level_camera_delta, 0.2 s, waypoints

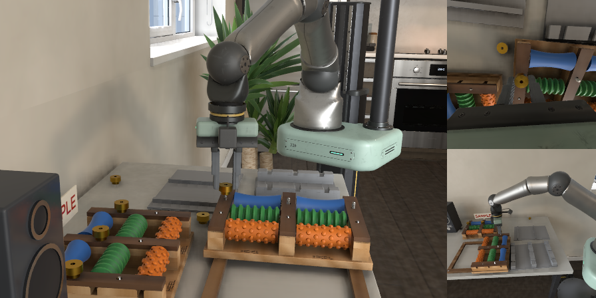R 10 304 900, 0 100 0, 100 0 4, 25. Base. Camera 409, 0 26 97, 100 -2 0

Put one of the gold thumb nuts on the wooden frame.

R500505500500500500475 B500500500
